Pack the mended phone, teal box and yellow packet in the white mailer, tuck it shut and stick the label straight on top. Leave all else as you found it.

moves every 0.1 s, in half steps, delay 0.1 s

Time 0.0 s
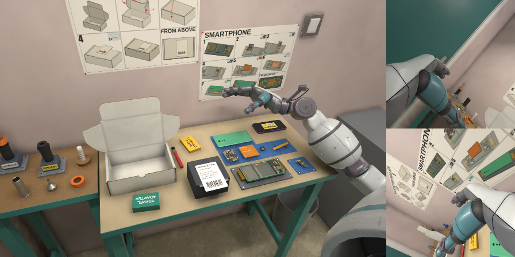C537 R545621454409499458458499591119t521486652i530630654m506630655e677677380 L427636290488507599594533509119t521513652i530370654m506370654e538621164

hold
L500500502
L499502506498500500500
L499504515495500503500
L497506525491500504500e485508507
L495508536487502507500e477508509
L495510546484502510500e472514514
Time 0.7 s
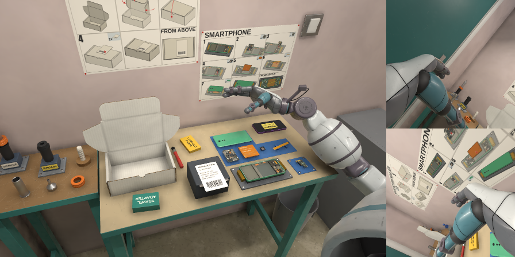C537 R545621454409499458458499591119t521486652i530630654m506630655e677677381 L427637293488511599593535508119t521513652i530370654m506370654e536622165

L498510556480504510500e469518519
L499510564476506511500e466520522
L502512569473506516500e460520525
L505512573469508519500
L510510576467512519500
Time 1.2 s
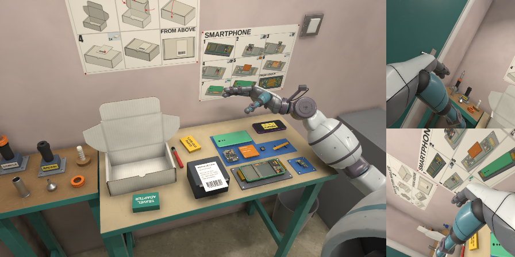C537 R545621454409499458458499591119t521486652i530630654m506630655e677676380 L426640307490526596590544497119t521513652i530370654m506370654e527627171

L515506579466516524500
L521504579465520526500e444512534
L525502579463522528500e447516538
L531500577462526533500e445514540
L533496571465528536500e443506539
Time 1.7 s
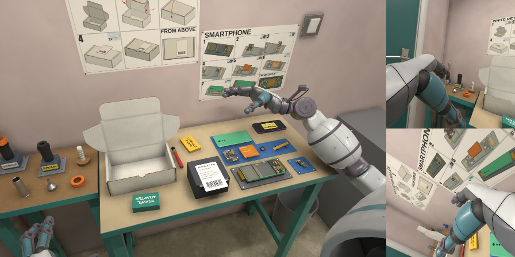C537 R545621454409499458458499591119t521486652i530630654m506630655e677677380 L431644329495556583574558466119t521514652i530370654m506370654e514633180

L536494564467530536500e442500537
L538492555467532538500e444496536
L537490549467534538500e446494536
L537488541471536537500e448490536
L536486535475536536500e452488533
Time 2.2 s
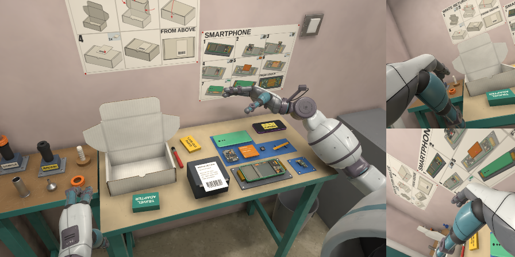C537 R545621454409499458458499591119t521486652i530630654m506630655e677676380 L439644344493576565542561433119t521514652i530370654m506370654e499634190

L534486527477536536500e455488530
L531484520478534533500e459488527
L528486517482532530500e464488524
L523486513485528528500e470488523
L520488508489524523500e475488518
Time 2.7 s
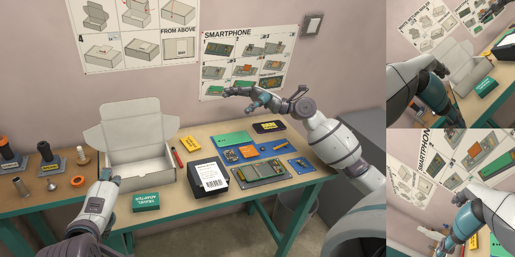C537 R545621454409499458458499591119t521486652i530630654m506630655e677677380 L449640352483585549493549413119t521514652i530370654m506370654e488631198

L517490504490522519500e479490515
L513492503491518514500e482492512
L507494503494512511500e488494509
L504498501497506505500
hold
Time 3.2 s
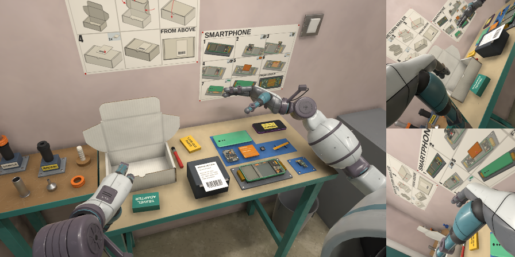C537 R545621454409499458458499591119t521486652i530630654m506630655e677677380 L452638353477586546470538413119t521514652i530370654m506370654e483629202

L500498500500500500500
hold
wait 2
B500502499
B499506497
B497510494
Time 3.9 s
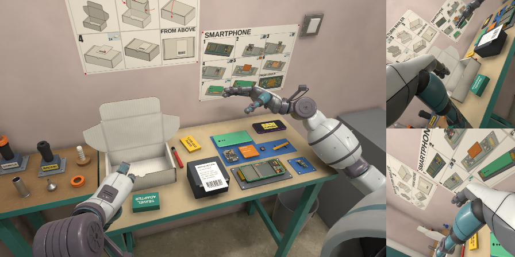C537 R545621454409499458458499591119t521486652i530630654m506630655e677677380 L453638354476586545469537413119t521514652i530370654m506370654e482628202

B496514491
B495518488
B494522486
B494526484
B493529483
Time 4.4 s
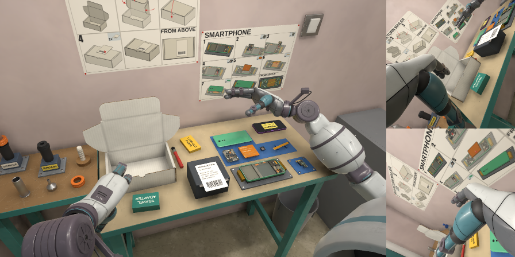C537 R546621450408499462462499592119t521486652i530630654m506630655e675677372 L450638353478586546465537414119t521514652i530370654m506370654e473628200

B492532481
B492534479
B492536478
B491537477
B491538477
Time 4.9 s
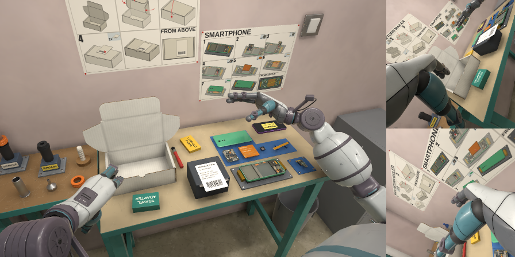C537 R546621441405499468468499595119t521486652i530630654m506630655e669677354 L443638352482586548459537417119t521514652i530370654m506370654e455628198

B491538476
B491538476
B491538477
B491537478
B492535479
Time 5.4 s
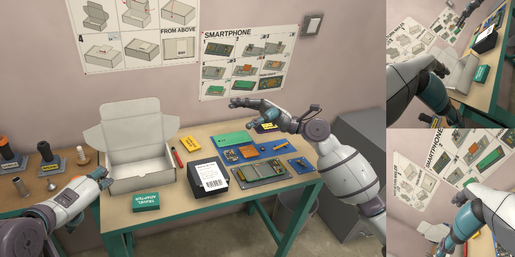C537 R546621431403499477477499597119t521486652i530630654m506630655e660677333 L435638351486586549452537421119t521514652i530370654m506370654e434628197

B492532480
L502500502 B493530481
B493527483
B494524485
B495520488
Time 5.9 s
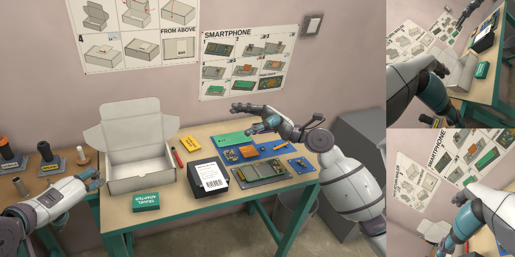C537 R545621423401499484484499599119t521486652i530630654m506630655e652677317 L429638351490586550446537424119t521514652i530370654m506370654e416628197

B496516490
B497512492
B498508495
hold
hold
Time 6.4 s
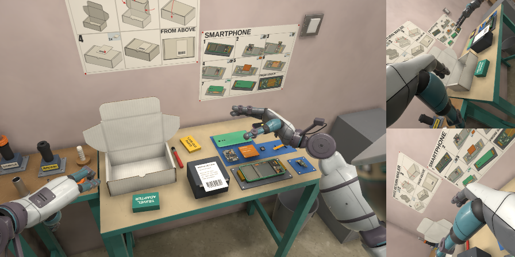C537 R544621419401499488488499599119t521486652i530630654m506630655e647677309 L425638351491586550444537426119t521514652i530370654m506370654e407628198

hold
hold
hold
hold
R514506519503500487500t500502501i500498501m500497500
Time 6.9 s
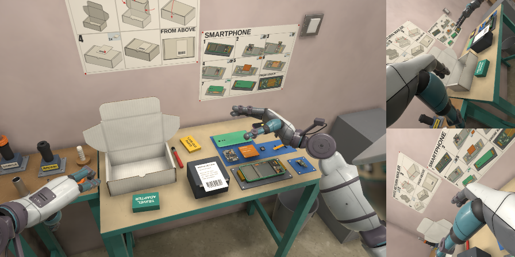C537 R544621419401499488488499599119t521486652i530630654m506630655e647677309 L426638352491586550444537426119t521514652i530370654m506370654e407628198

R532516542506500472500t500506501i500494501m500494500
R551524565507500458500t500509501i500491501m500491500
R558530580509498447500t500510501i500490500m500489500
R561530585512498440500t500511500i500490500m500489500
R561530585511500438500t500511500i500490500m500489500
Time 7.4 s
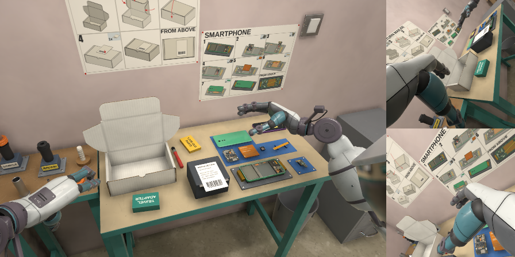C537 R552626429403522488487498599108t522494653i530621655m506623654e659665323 L426638351491586550444537426119t521514652i530370654m506370654e407628198

R561530585512500440500t500511500i500490500m500489500
R559530586512498440500t500511500i500489500m500489500
R557532586512498440500t500511500i500489500m500489500
R555534584511498438500t500502500i500499500m500499500
R555536584511498438500t500513499i500493499m500496499
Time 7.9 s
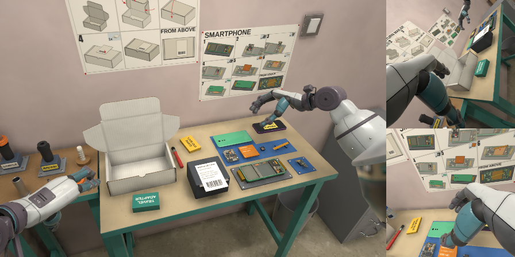C537 R571638455434574491482495598071t521512653i530603655m506604655e668643344 L426638351491586550444537426119t521514652i530370654m506370654e407628198

R555536584512498440500t500499500i500498500m500498500
R552538583510496441500t500503500i500496500m500495500
R548538582510496441500t500506500i500495500
R539530569508498449500t501519498i500488499m500495499
R529524551506498462500t500501500i500499500m500499500
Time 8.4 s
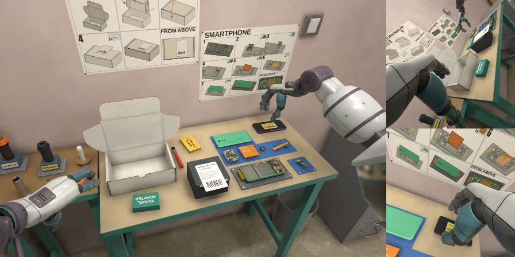C537 R588650478482598497476499597060t521518653i530598655m506599654e661628361 L426638351491586550444537426119t521514652i530370654m506370654e407628198

R514514526506498478500t500494500i500504500
hold
R496500499
hold
hold
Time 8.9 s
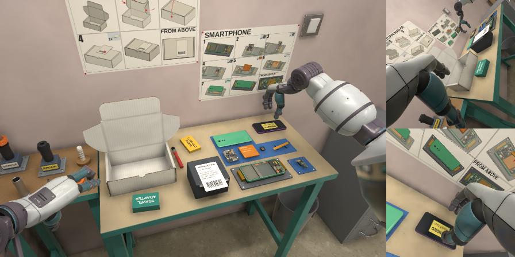C537 R593653485500600500475500597058t521519653i530598654m506598654e657624365 L426638351491586550444537426119t521514652i530370654m506370654e407628198

hold
R498502500
R498502500
hold
hold
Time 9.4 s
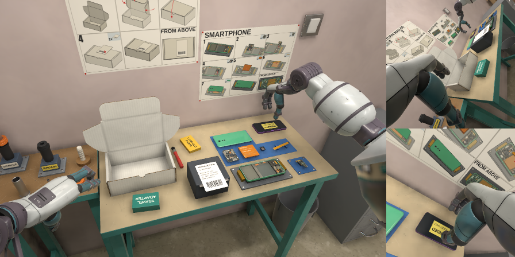C537 R593653485500600500475500597059t521518653i530598654m506598654e657624365 L426638351491586550444537426119t521514652i530370654m506370654e407628198

R502518502
R504538501
R507554503
R507556503
R504550501
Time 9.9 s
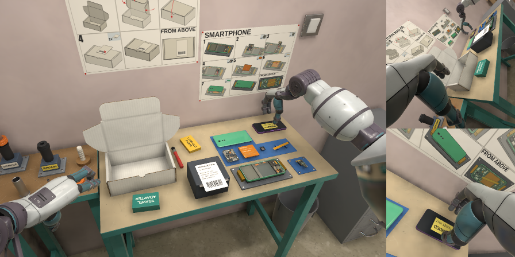C537 R594660486500600500475500597059t521518653i530598654m506598654e656627364 L426638351491586550444537426119t521514652i530370654m506370654e407628198

R500538500
R500532500
R500530500
R500518500
hold
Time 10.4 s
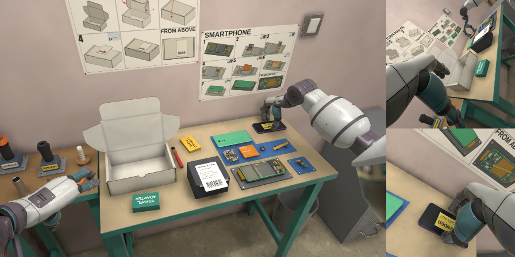C537 R594670486500600500475500597060t521518653i530598654m506598654e656630362 L425637351491586550444537426119t521514652i530370654m506370654e407628198

hold
Rt500499501
Rt500502501i500498500m500499500
R500508500t500505500i500495500m500495500
R500504500t500509500i500492500m500492500
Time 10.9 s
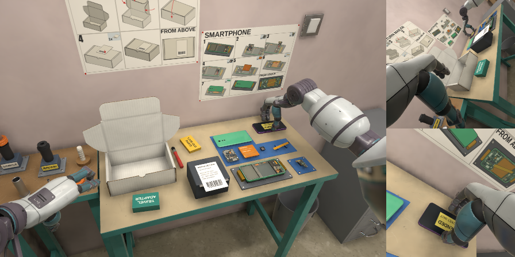C537 R594670486500600499475501597058t521519653i530597654m506598654e655630362 L425638351491586550444537426119t521514652i530370654m506370654e407628198

R500502502t500511500i500490500m500489500
Rt501511500i500489500m500493500
Rt501505499i500499499m500499499
Rt502518496i500494498m500496498
Rt503530493i500487496m500492497
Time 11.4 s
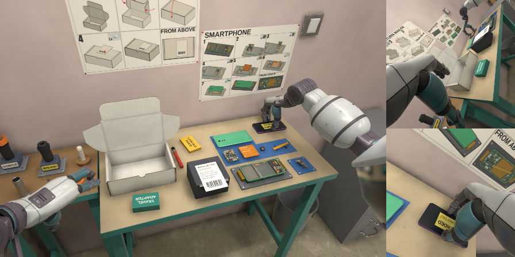C537 R594669485500600500475500597048t521521654i530588654m506591654e656630362 L426638351491586550444537426119t521514652i530370654m506370654e407628198

Rt503533492i500483496m500490497
R500502502
R500492502
R500476500
R498446498
R492424491
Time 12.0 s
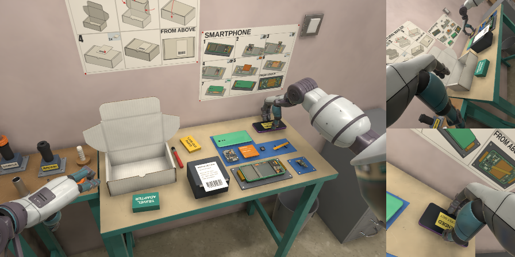C537 R594668486500600500475500597047t520523653i530588654m506592654e656630362 L425638351491586550444537426119t521514652i530370654m506370654e407628198

R472424473
R450438456502500502500e508490500
R430450441
R422456431502500502500
R415462426502498502500
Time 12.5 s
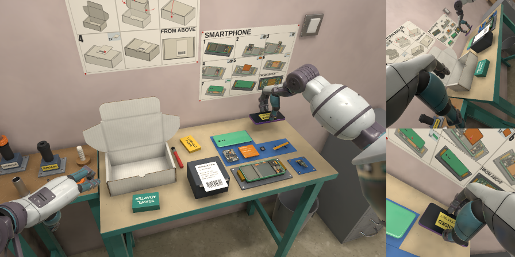C537 R584650477499600502475498597047t520523653i530588654m506593654e658627363 L426638351491586550444537426119t521514652i530370654m506370654e407628198

R413462427504498499500
R413462427502498500500
R412462425502498502500
R415460426e468506515
R415462426502498500500e463504518
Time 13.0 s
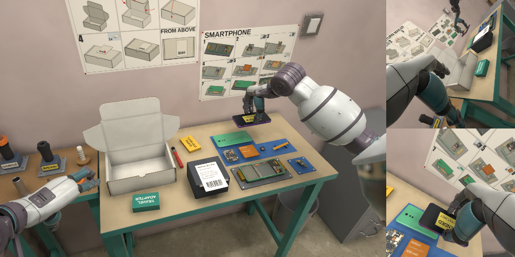C537 R561640458498600506474493596047t520523653i530588654m506593654e653630364 L425638351491586550444537426119t521514652i530370654m506370654e407628198

R411464429502498500500e453504518
R409466429502500502500e445506518
R408474432502500502500e438510517
R407484436502498502500e434512518
R406490442504498499500e428510517
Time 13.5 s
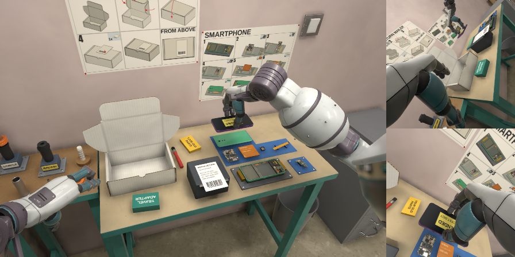C537 R540631440497600509474490596047t520523653i530588654m506593654e640632368 L426638351491586550444537426119t521514652i530370654m506370654e407628198

R402496445504498499500e423510514
R399502448e420512509
R397510450502498502500e417512505
R396518455504498501500e417514503
R395524457504500501500e416514499
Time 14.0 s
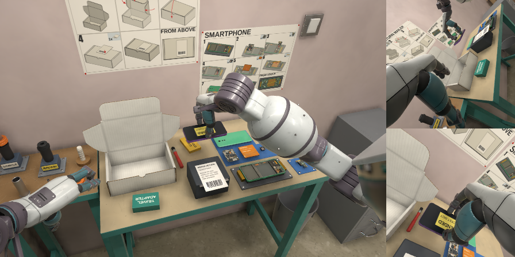C537 R511631424496599513472487595047t520523653i530588654m506593654e619635371 L425638351491586550444537426119t521514652i530370654m506370654e407628198

R393528459504500501500e413514496
R391528460504498501500e414512492
R391530460504498501500e416510487
R394526461505498503500e415506485
R393528459505498503500e415506483
